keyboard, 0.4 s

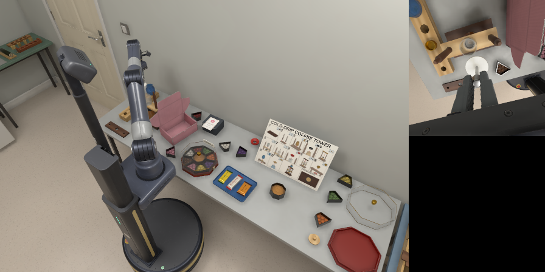R -453 1059 1531, 1 100 0, 80 -1 -59, 13. Base. Camera 1476, -3 73 68, 100 4 0

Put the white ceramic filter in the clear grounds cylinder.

> d1 r1 s1 x12 B 2 20 0.0
